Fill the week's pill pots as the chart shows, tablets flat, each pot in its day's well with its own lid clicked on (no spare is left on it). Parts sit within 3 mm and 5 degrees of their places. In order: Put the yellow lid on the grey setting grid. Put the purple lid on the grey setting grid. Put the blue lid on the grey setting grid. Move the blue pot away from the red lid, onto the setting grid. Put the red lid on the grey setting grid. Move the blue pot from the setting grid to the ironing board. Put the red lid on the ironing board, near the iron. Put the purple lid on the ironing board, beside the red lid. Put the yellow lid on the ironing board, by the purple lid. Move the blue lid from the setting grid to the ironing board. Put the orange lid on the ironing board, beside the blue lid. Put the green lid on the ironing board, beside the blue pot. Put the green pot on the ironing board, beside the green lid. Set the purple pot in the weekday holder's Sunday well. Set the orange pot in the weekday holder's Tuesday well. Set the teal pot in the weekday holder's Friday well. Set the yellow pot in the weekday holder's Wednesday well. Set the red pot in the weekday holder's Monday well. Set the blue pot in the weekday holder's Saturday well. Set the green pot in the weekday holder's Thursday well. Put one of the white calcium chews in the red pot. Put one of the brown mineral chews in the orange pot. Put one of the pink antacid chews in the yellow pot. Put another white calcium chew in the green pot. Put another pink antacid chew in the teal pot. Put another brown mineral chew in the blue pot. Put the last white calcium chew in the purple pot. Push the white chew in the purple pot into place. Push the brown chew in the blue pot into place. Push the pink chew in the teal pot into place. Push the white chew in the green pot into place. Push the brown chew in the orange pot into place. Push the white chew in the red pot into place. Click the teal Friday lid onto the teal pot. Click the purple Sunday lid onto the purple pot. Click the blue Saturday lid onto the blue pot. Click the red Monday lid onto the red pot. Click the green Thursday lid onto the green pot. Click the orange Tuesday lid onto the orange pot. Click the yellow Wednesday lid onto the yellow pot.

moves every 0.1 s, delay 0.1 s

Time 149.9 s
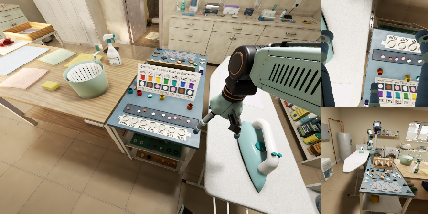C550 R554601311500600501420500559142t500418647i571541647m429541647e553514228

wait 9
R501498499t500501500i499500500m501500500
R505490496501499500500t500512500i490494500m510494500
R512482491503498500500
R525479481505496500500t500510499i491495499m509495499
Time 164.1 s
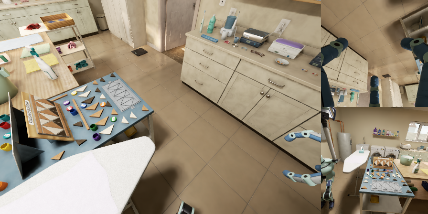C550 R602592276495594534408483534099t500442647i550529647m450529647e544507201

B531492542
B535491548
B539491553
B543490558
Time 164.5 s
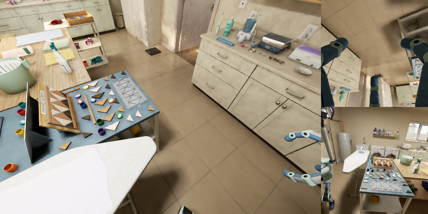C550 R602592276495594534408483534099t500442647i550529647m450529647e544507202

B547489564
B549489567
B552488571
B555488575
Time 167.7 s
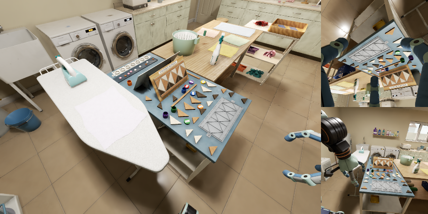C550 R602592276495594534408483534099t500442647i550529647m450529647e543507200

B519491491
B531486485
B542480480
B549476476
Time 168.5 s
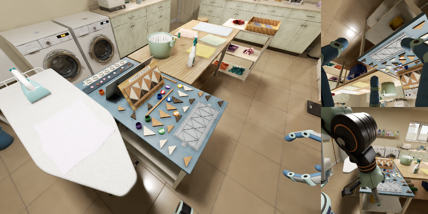C550 R602592276495594534408483534099t500442647i550529647m450529647e546507202

B544478478
B537482482
B526488487
B514494493
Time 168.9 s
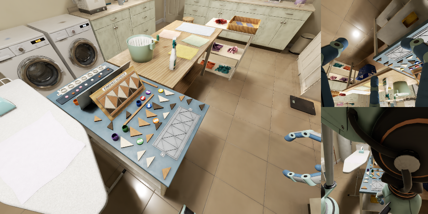C550 R602592276495594534408483534099t500442647i550529647m450529647e543507201

B506498500
B508498509
B518496520
B529493531
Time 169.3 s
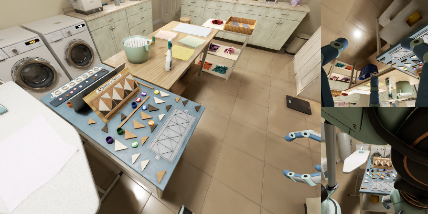C550 R602592276496594534408483534099t500442647i550529647m450529647e545507202

B540491541
B548490549
B555489556
B559488560
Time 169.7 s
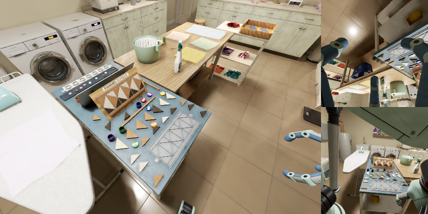C550 R602592276495594534408483534099t500442647i550529647m450529647e545507203

B563487564
B565488567
B564488566
B561488563
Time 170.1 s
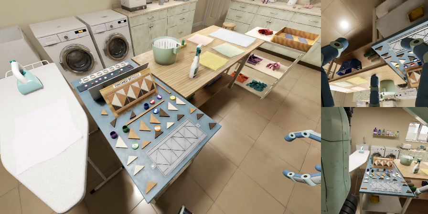C550 R602592276495594534408483534099t500442647i550529647m450529647e545507203

B557489559
B552490554
B545491547
B538492540
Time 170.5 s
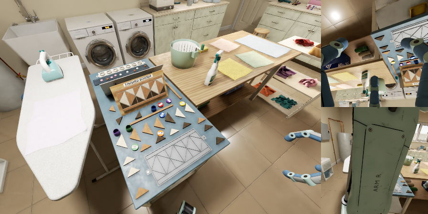C550 R602592276495594534408483534099t500442647i550529647m450529647e544507202

B528494530
B518496519
hold
hold
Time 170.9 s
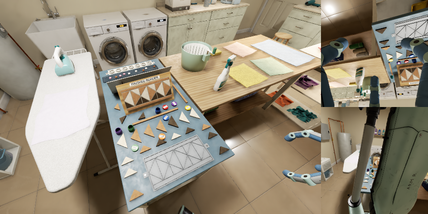C550 R602592276495594534408483534099t500442647i550529647m450529647e542507200

hold
hold
hold
hold
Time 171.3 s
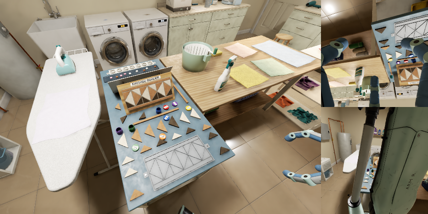C550 R602592276495594534408483534099t500442647i550529647m450529647e543507200

hold
hold
B501498505
B504495514
B508491524
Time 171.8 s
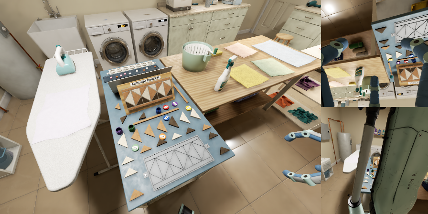C550 R602592276495594534408483534099t500442647i550529647m450529647e544507200

B512488534
B516484544
B519481553
B522479561
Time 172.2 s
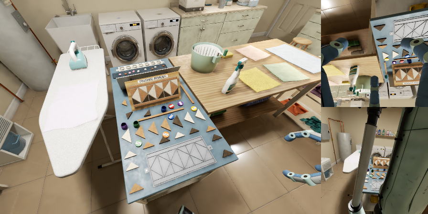C550 R602592276495594534408483534099t500442647i550529647m450529647e545507200

B523477566
B525475570
B527474574
B528474577
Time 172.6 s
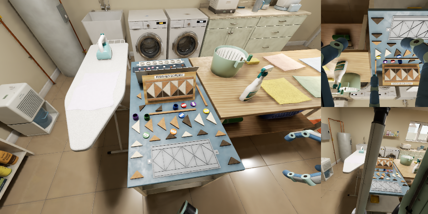C550 R602592276495594534408483534099t500442647i550529647m450529647e545507201

B528473578
B527474577
B527474576
B526475573
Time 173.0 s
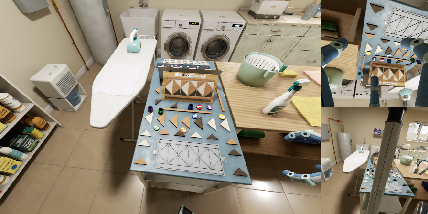C550 R602592276495594534408483534099t500442647i550529647m450529647e545507201

B524476568
B521479561
B519481555
B516484546
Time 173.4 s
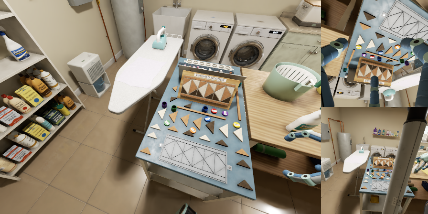C550 R602592276495594534408483534099t500442647i550529647m450529647e544507201

B512487536
B509490526
B506494517
hold
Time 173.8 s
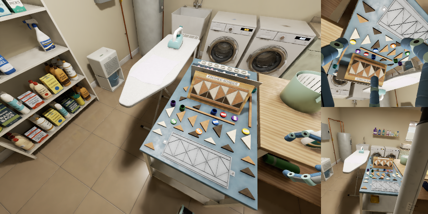C550 R602592276495594534408483534099t500442647i550529647m450529647e543507201

hold
hold
hold
hold
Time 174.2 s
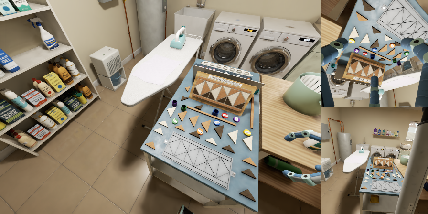C550 R602592276495594534408483534099t500442647i550529647m450529647e543507201

hold
hold
R504497509499500500500t500507500i495497500m505497500
R509496520497501500500t500513500i490494500m510494500
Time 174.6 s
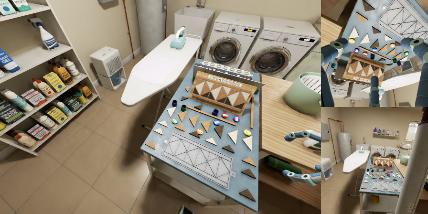C550 R603591277495594533408483535097t500444647i549528647m451528647e544507202

R515503534494501499500i490494500m510494500
R520512546493502499500i490494500m510494500
R522520552493502499500t500511500i490494500m510494500
R522526552493502499500t500511500i490494500m510494500
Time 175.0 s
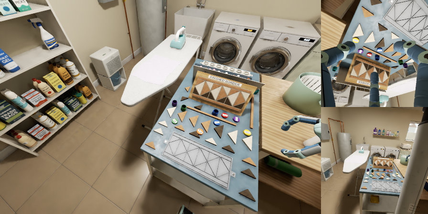C550 R611596295497597523408488538068t500457647i536521647m464521647e559511217

R521530549493502499500t500511500i494497500m506497500
R520533548493502499500t500507498i489494497m511494497
R519536545494502499500t500503500i496498500m504498500
R519541544494502498500t500509498i489493497m511493497
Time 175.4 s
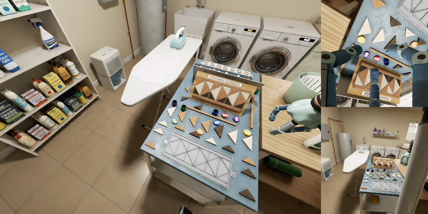C550 R620610316498599512410493542045t500468646i526515645m474515645e574524240

R517544539495502498500t500499501i501501501m499501501
R515548535496502499500t500498501i503502501m497502501
R513551531496501499500
R512554526497501499500
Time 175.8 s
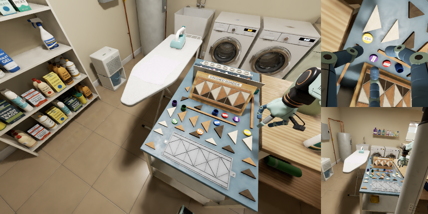C550 R627631331499600503410498544046t500469647i527516646m473516646e583544259

R509557520498501500500
R507557514499500500500
R504547508500500499500
R501535503
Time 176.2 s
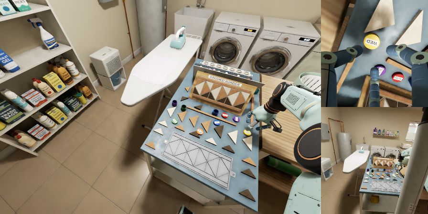C550 R630654338500600500411500545047t500469647i527516646m473516646e588562268

R500518501
R501505500500500500500
hold
R500500499
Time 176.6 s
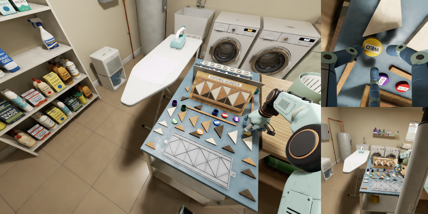C550 R630659338500600500411500545047t500469647i527516646m472516646e588565270

hold
R500500500
hold
R501501498
R501502496
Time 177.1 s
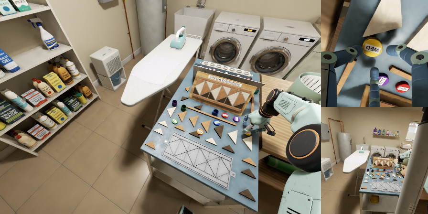C550 R630659338500600500411500545047t500469647i527516646m472516646e588564269

R501503496
R501504497
R501506499
R500508500
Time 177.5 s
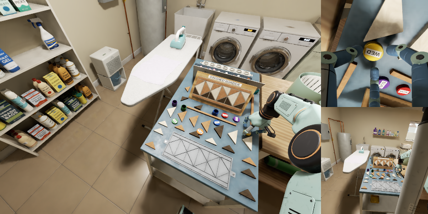C550 R630661337500600500411500545047t500469647i527516646m472516646e589564269

R500508500
R500506500t500505500i495497500m505497500
R500504500i491495500m509495500
R500503499t500505500i495497500
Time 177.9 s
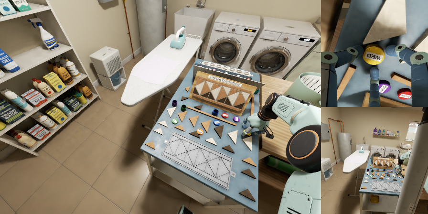C550 R631663337500600500411500545040t500472647i524514647m476514646e589565270

R500504499t500501500i500499500m504497500
R500504500t500506498i493495497m505497498
Rt500517493i479487489m518489490
Rt500527487i468480479m529483480
Rt500530484i466479475m532482476
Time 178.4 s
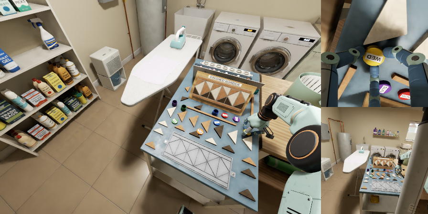C550 R631663337500600500411500545032t500474646i520513646m481511645e589566270

Ri467479476m531483478
R499501500t500529485
R498493500i467478476
R496485498
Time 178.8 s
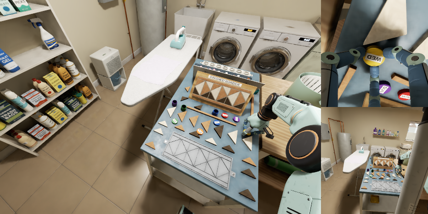C550 R630662337500600500411500545031t500475646i520513646m482511645e589565269

R486481492500499500500t500523489i473481482m525486484
R472482485500498500500t500520492i476483486m522488488
R459486478500496500500t500520491
R451489473500495500500t500522490i474482483m523487486
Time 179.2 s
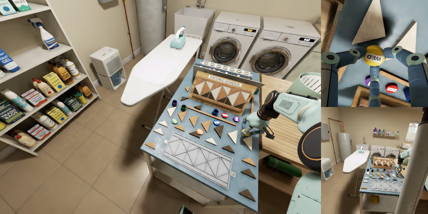C550 R619655330500600500409500542032t500474646i521513646m482511645e582550264

R448492472500496501500t500525488i471480480m526485483
R446495471499496501500t500528486i468478477m529484480
R446497471499495500500t500529485i467478475m530483479
R446498471499495500500
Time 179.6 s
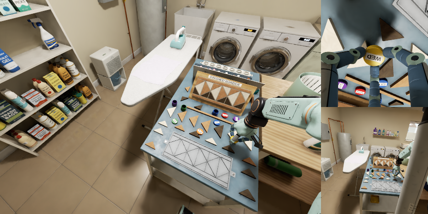C550 R595653318501600501407501536031t500474646i521512646m482511645e571534255

R447499471499496501500
R446500471499495501500
R447501472499495501500
R446503471499495501500
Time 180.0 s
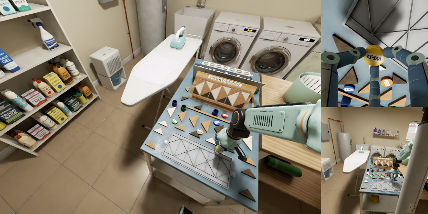C550 R571653305501600500404501529031t500474646i521513646m482511645e561525248

R447505471500496501500
R448506472500496501500
R455508475499496501500
R465511481499497501500
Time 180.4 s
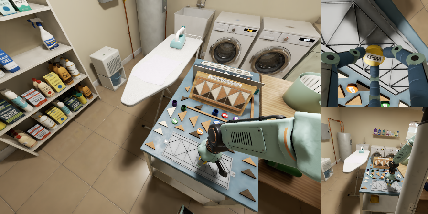C550 R549655293500600500403500523031t500474646i521512646m482511645e554521244

R479514489500498501500
R492514496t500522490i474482483m523487486
R498509499t500508497i490493496m508495496
Rt500499500i501500500m499500500
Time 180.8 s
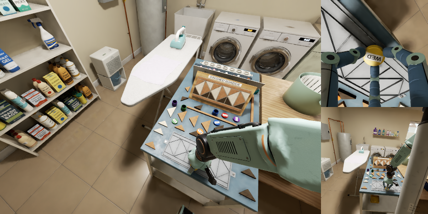C550 R544661290500600500402500521032t500474646i522513646m482511645e551523247

Rt500497500i502502500m498501500
Rt500496500i504502500m496502500
Rt500493500i506504500m491505501
Rm491505501
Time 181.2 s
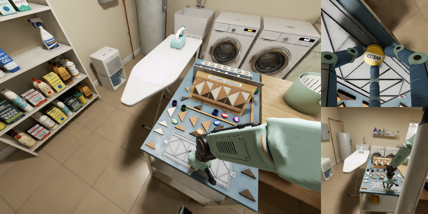C550 R544661290500600500402500521043t500468646i526515646m477514645e551523247

Rt500498500m494503501
Ri501500500
hold
hold
R500493500
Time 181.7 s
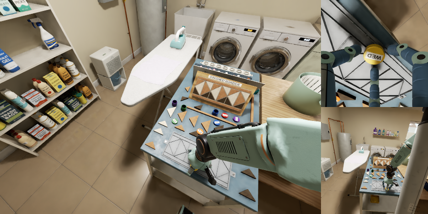C550 R544661290500600500402500521051t500466646i529517647m471517646e551523247

R501485501500501500500t500499500
R508482507500504500500t500505499i493496498m506496498
R517484515499509500500t500502500i499499500m501499500
R527487524499515501500t500507498i491495497m509495497
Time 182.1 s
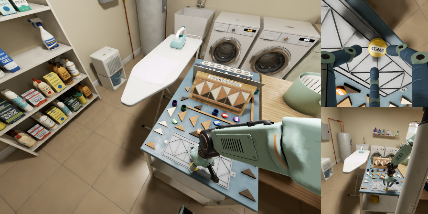C550 R547654293499600500404500528044t500469646i526515646m474515645e553521243

R536489532500521501500t500499501i502501501m498501501
R540493535500523500500
R542496536500523500500
R541497536501523500500
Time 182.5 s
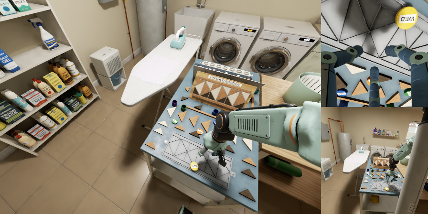C550 R564650308498600500418498558046t500468647i527515646m473515646e559525248

R540498536501523500500
R540499535501523500500
R540500535501523500500
R542501536501523500500
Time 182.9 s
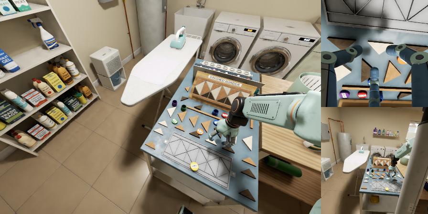C550 R583649324497600501444497583047t500468647i527516647m473516646e566534257

R541502536502522500500
R540502535502522500500
R540503535501523500500
R541505536501524500500
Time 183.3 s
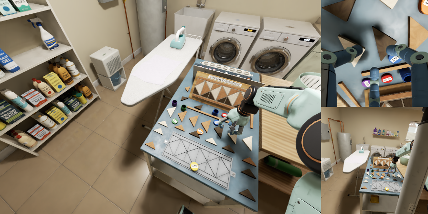C550 R600650339497600503476496597047t500468647i527516647m473516646e574547266

R541506537502523500500
R540507535502522499500
R539509535502522499500
R530511527502517499500
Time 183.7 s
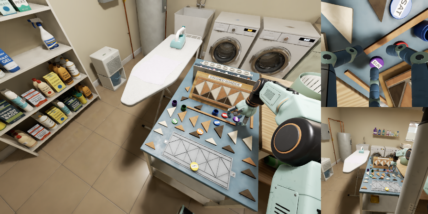C550 R619653355498600506511495599047t500468647i527516647m473516646e583571276

R519512518502511499500
R509507509501505499500
R503503503
R501500501501500500500
